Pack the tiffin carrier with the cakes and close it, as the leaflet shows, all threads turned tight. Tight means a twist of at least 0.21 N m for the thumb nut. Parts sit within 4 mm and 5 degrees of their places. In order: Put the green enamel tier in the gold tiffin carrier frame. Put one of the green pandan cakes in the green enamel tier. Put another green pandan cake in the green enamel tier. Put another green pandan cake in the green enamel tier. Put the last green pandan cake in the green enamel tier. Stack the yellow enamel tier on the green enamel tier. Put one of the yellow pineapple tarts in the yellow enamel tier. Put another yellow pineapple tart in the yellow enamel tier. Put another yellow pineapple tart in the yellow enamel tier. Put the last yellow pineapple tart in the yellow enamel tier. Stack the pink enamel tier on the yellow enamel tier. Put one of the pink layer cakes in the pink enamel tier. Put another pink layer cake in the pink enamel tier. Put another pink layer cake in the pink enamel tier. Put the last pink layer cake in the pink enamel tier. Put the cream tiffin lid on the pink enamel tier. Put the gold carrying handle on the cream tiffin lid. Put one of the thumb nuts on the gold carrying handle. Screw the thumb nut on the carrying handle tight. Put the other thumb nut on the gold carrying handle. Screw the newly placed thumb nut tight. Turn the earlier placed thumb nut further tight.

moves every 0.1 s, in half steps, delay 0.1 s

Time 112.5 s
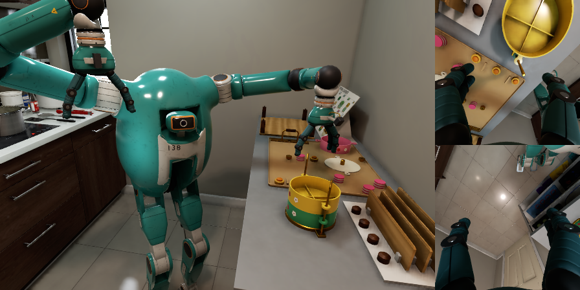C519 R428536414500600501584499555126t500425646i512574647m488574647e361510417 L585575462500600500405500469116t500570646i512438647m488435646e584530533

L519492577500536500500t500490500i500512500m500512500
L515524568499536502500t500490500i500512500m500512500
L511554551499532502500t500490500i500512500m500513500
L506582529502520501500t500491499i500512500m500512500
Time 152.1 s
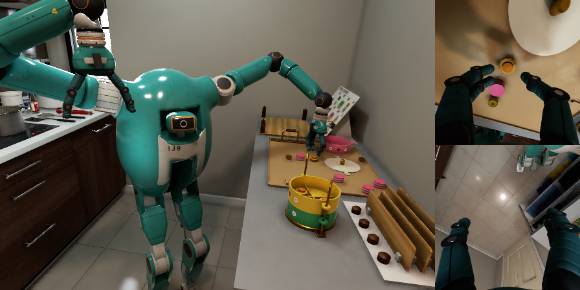C519 R428536414500600501584500555126t500425646i512574647m488574647e361511417 L616609542500600500523500403045t500532645i512470646m488470647e567516586

L501540498
L501546498
L500538500
L500522500500502500500
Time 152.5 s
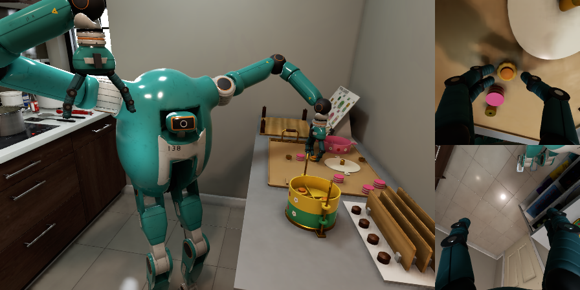C519 R429536414500600501584500555126t500425646i512574647m488574647e361511417 L617617542500600500523500403045t500532645i512470646m488470647e569519584

L500506500
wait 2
Lt500495500i500504500m500505500
hold
Lt500495500i500504500
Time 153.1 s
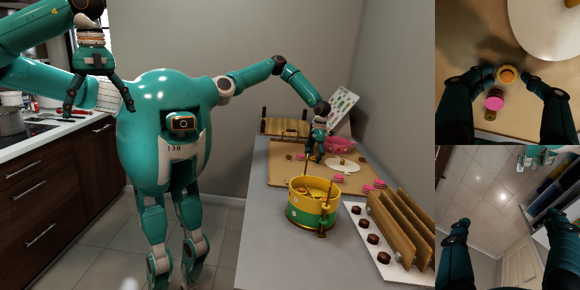C519 R428536414500600501584500555126t500425646i512574647m488574647e361511417 L617619542500600500522500402044t500531645i512470646m488470646e570520583

Lt500495500i500504500m500505500
Lt500495500i500504500m500504500
Lt500495500i500504500m500504500
Lt500500499i500499500m500504500
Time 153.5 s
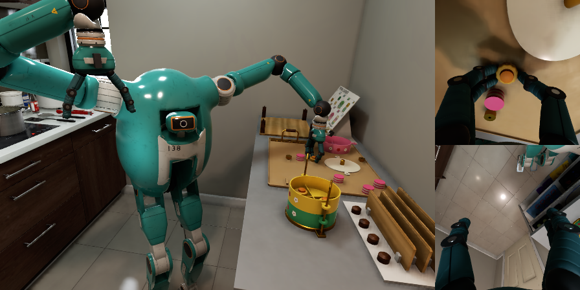C519 R428536414500600501584500555126t500425646i512574647m488574647e361511417 L617619542500600500522500402033t500525646i512474646m488476646e570520583

Lt500501500m500504500
Lt500497499i500501500m500501500
Lt500492498i500504499m500502499
Lt500488497i500508499m500505499
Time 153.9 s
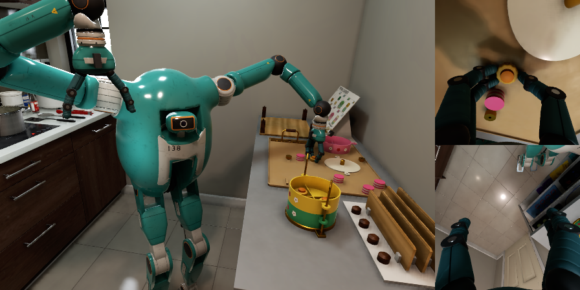C519 R428536414500600501584500555126t500425646i512574647m488574647e361511417 L617619542500600500522500402032t500526645i512474646m488478646e570520583

Lt500488497i500509498m500507498
L500488500t500491497i500508498
L499462497t500491497i500509498m500508498
L497434489500496500500t500495499i500506499m500505499
